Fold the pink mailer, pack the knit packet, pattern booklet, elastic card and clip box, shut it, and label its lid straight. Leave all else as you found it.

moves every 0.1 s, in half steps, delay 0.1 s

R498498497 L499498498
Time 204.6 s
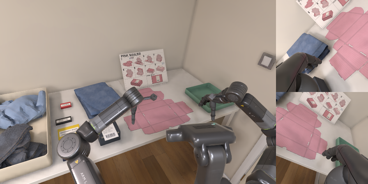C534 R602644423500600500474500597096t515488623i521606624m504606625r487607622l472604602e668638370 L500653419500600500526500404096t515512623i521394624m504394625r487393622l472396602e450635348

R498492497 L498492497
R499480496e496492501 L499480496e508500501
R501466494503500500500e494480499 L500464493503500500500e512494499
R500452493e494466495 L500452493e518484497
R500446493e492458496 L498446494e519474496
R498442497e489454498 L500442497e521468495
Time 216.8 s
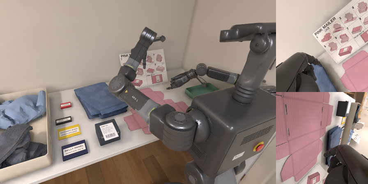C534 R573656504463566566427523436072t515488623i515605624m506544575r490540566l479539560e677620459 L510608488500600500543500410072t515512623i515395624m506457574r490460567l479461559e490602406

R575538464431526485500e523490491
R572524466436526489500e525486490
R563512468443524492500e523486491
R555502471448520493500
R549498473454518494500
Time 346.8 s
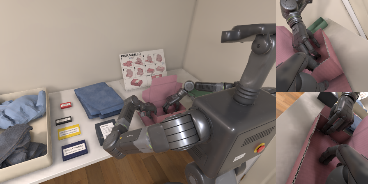C534 R569692476500600501403500476058t515510624i524582625m507584625r490540566l478539559e663630461 L535691457523597512414526455000t517460623i525446627m508445627r490457556l479459551e487653369

Ri499507500 Lt501502499i500497499m500498499
Lt500510500i500488499m500491499r500501502l500500503
Rm500504501 Lt499517502i499485500m499487500r500502507l500501504
Ri499508500 Lt498518502i499486500m499486500r500501506l500502508
Ri499508501m500503502 Lt498519502m499491500r500501505
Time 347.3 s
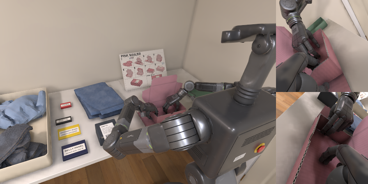C534 R569692476500600501403500476059t515510624i524583625m506585625r490540566l478539559e663630461 L535692457523597512414526456015t517465622i525435625m508437625r490458559l479459553e487653369

Lt498521502m499496500r500500505l500501505
Lt498522502r500500506l500500506
Ri499508500 Lt498522502r500501506l500500506
Lt498522502r500501505l500500503
Lt498522502l500500499
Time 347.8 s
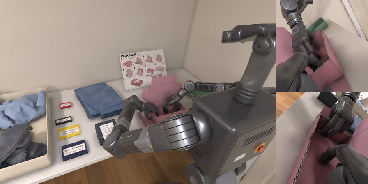C534 R569692476500600501403500476059t515510624i524583626m506585626r490540566l478539559e663630461 L536691457524597511414526455031t516474623i524427625m507428625r490459568l479461563e487653369

Ri499509499 Lt498522502r500500501l500500496
L494496495500500503500t498523501r500499500
Rm499502501 L494460492499500508500t498524501r500499498
L491426491497500510500t498520500r500500498
Ri500502500 L488406494499500506500t500496501r500500498
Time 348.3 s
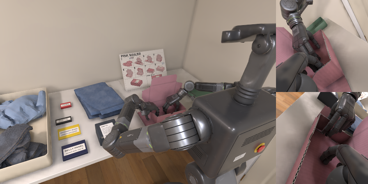C534 R569692476500600501403500476063t515508624i523589625m507584625r490540566l478539559e663630461 L535689456521597510414523455050t514493624i524427625m507428625r490460570l478461560e486652369

R504524499500502493500 L467418492502500499500t501483500r500500498
Ri501501501 L438440488505502489500t501482500r500500498
Ri501500501 L414460485506506484500t501488499r500500498
Rm498504502 L401470485508506480500
R504524499i501499500 L407496483508504480500r500500499
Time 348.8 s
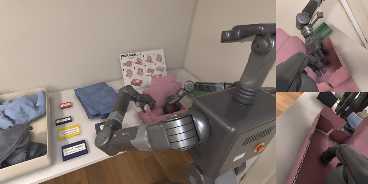C534 R569692476500600501403500476062t515509624i523588625m507584625r490540566l478539559e663630461 L525671453524596512414527457038t515481624i524427625m507428625r490460567l478461560e479645366

Ri501499500m499504502 L418534477509502479500t500499500
Rt500501501i501498500 L448562483508502484500
Rm500504502 L485568496504500492500
Rt500502500i501498500 L516562508500500497500
Rt500504499i500498500m500499500 L526560513e520518511
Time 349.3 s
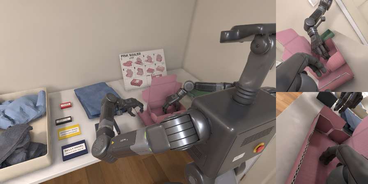C534 R568692476500600501403500477062t515508625i524586625m506584625r490540566l478539559e663630461 L509678449537591518418542461036t515479624i524427625m507428625r490460566l478461560e479648359

R509524499t500512499i499495500m500495500r500500498l500500499 L523548511
Rt501519498i499490500m500491499r500500497l501500497 L512526506
Rt500515499i499491500m500492499 L504508502
Rt500507500i499492500m500496500r500500497
Rt500496501i499494501m500502501r500500497l501500498
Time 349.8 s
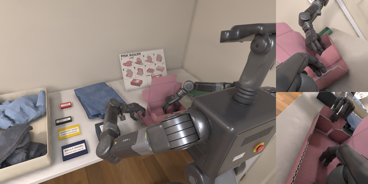C534 R568692476500600501403501477045t516522623i524586625m506578624r490540563l479539557e663630461 L513687451538591518418542461036t515479624i524427625m507428625r490460566l478461560e482651361

Rt500493501i500496501m500504501l500500498
Rt500491501m500504501r500501497l500500498
Ri500497500r500501499l500501499
Rt499492500i500498500m500503500l500501500 L502500503
Rr500500502l500500502
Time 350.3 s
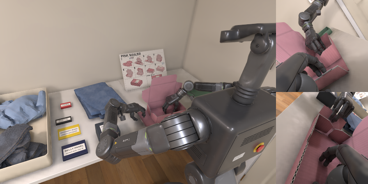C534 R568692476500600501403500477048t516519624i524585625m506580625r490541560l479540554e663630461 L513687451538591518418542461036t515479624i524427625m507428625r490460566l478461560e482651361

Rt499493500m500503500
Rr500500503l500499502
Rt500495501m500503501l500500502
Lt500498500i500503500m500503500
Rr500500501 Lt500496500i500505500m500505500
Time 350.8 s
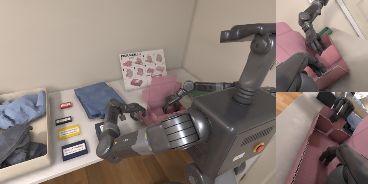C534 R568692476500600501403501477054t515515624i524586625m506581625r490541563l478540557e663630461 L514688451538591518418542461036t515479624i524427625m507428625r490460566l478461560e482651361

Ri500498500r500500501l501500501 Lt500496500i500505500m500505500
Lt500496500i500505500m500505500
Lt500496500i500505500m500505500
Li500505500m500505500
Rr500500501 Lt500496500i500505500m500506500
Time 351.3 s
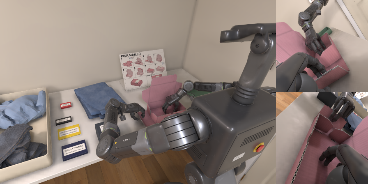C534 R568692476501600501403501477053t515515624i524586625m506581625r490541564l479540558e663630461 L514688451538591518418542461022t515473624i524435625m507436626r490460566l478461560e482651361

Lt500496500i500505500m500506500
Lt500496500i500505500m500506500
Lt500496500i500505500m500506500
Lt500496500i500506500m500506500
Lt500496500i500506500m500506500
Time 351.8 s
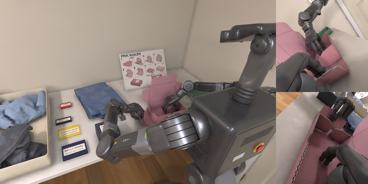C534 R568692476501600501403501477053t515515624i524586625m506581625r490541565l479540558e663630461 L514688451538591518418542461009t515468624i524443626m507445626r490460566l478461560e482651361

Lt500496500i500506500
Lt500496500
Lt500497499i499502499m499503498
Lt501490497i498505498m499506497r500500498l501500498
Lt501483493i498508496m499510494r500500497
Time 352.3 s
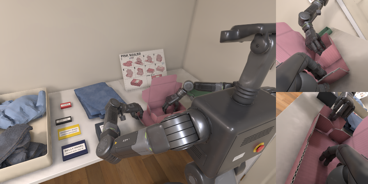C534 R568692476501600501403501477053t515515624i524586625m506581625r490541565l479540558e663630461 L514687451538591518418542461001t515465624i524449626m506449626r490460566l478461560e482651361

Lt502481492i498509496m499510494r500500497l501499497
Lm499511494r500500497
Lt502481493r500500497l501500497
Lr500500497l500500498
Lt501481493m497510495r500500497l500500498
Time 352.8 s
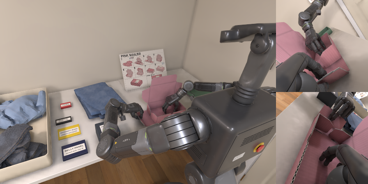C534 R568692476501600501403501477053t515515624i524586625m506581625r490541565l479540558e663630461 L514688451538591518418542461000t516463624i524450625m508450625r490460562l479460555e482651361

Lr500500497l500500498
hold
L500498503r500499497l500499498
hold
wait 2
L500496503500498503500m497511494r499499499l500499499
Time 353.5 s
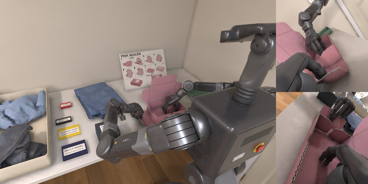C534 R568692476501600501403501477053t515515624i524586625m506581625r490541565l479540558e663630461 L514687452538591518418542461000t516463624i524450625m509450625r490459557l478459552e482651361

L506484505495498513500
L513468508489500525500
L523458511484500533500t502481493i498507497r500498499
L526458513483500534500
L529460514483500534500
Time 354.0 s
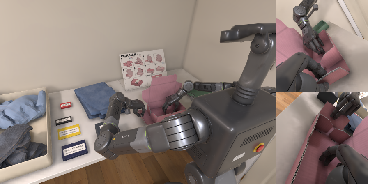C534 R568692476501600501403501477053t515515624i524586625m506581624r490541565l479540558e663630461 L516682453522597511413525458000t516463624i524450625m509450625r490457556l478458551e479647363

L533460516484500533500
L536462516484500533500
L537466518484500533500
L540470518484500536500
L544474520485500535500
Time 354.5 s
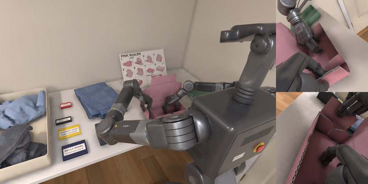C534 R568692476501600501403501477053t515515624i524586625m506581624r490541565l479540558e663630461 L523674456495600497410494457000t516463624i524450625m509450625r490457556l478458551e479640376

L547478521485500535500
L547482521484500533500m496512493
L547486521483500534500
L541490520485500530500
L506498505497500510500
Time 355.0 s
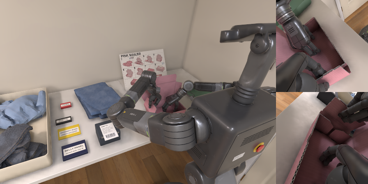C534 R568692476501600501403501477053t515515624i524586625m506581624r490541565l479540558e663630461 L532671460467593483416463460000t516463624i524450625m509450625r490457556l478458551e488632394

L466504487507500485500
L437516473514500471500
L437524473514500468500
L457520481511500477500
L483508493i497506498m496513493
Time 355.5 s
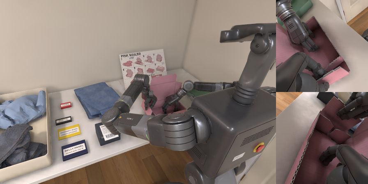C534 R568692476501600501403501477053t515515624i524586625m506581624r490541565l479540558e663630461 L524674457479597490412477458000t516463624i524450625m509450625r490457556l478458551e483635387

hold
hold
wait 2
L500500500t501490497i500503499m498507497
Lt501500500i501500500m500501500
Lt500501500i500499500m500499500
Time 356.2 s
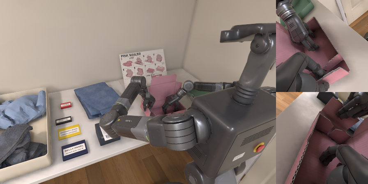C534 R568692476501600501403501477053t515515624i524586625m506581624r490541565l479540558e663630461 L524674456481598491412479458000t516463624i523450625m509450626r490457556l478458551e482636383

Lt500501500i500498500m500498500
Lt500501499i499497500m500498499
Lt500502499i499497500m500497499
Lt499508500i500489500m500489499r500502504l501502502
Lt499513500i500485500m499485500l501503503
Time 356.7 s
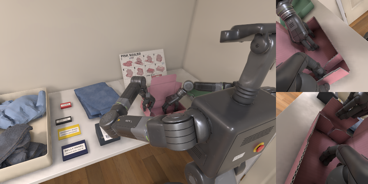C534 R568692476501600501403501477053t515515624i524586625m506581624r490541565l479540558e663630461 L523674456481598491412479458004t516466624i523447625m509447625r490457556l478458551e482636383

Lt499516500i501481500m500483500r500502507l500502505
Lm498487500r500500504l500501504
Lt500506500r500500504
Lt500501500l501500502
Lt500498500r500500502
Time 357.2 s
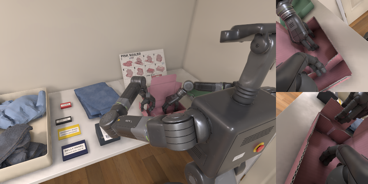C534 R568692476501600501403501477053t515515624i524586625m506581624r490541565l479540558e663630461 L523674456481598491412479458042t515483624i524426625m507426625r490459563l478461556e482636383

Lr500500502l501500502
L501488502l500500502
L504468502500500497500r500501501e493482505
L505448504502500496500r500501501
L505442504502500496500
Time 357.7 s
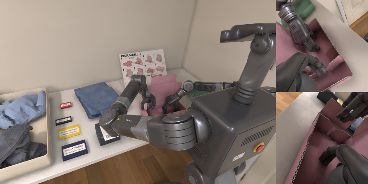C534 R568692476501600501403501477053t515515624i524586625m506581624r490541565l479540558e663630461 L524671456482598491412480458041t515481624i524426625m507426625r490459566l479461559e481635384

L496454498505500489500
L477476489510500476500
L462498481514500468500
L455506478516500464500
L456506480516500464500
